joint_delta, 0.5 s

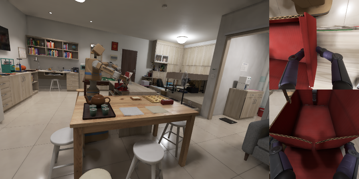R joints 67 35 -85 74 -41 28 131, 452 -93 21, 2 82 -57, 100 -3 0, 126, tips 0 -88 136, 0 86 138. L joints 99 15 -117 79 -56 16 66, 453 132 26, 0 -20 -98, 2 98 -20, 3, tips 0 11 144, 0 -9 144. Torso joints 457. Base. Camera -91 -1855 386, 39 90 -19, 92 -38 9

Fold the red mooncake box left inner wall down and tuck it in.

R497497497492501503496500t500514507i500479509 L505388463426429500524497t500482491i500526485 B500500500
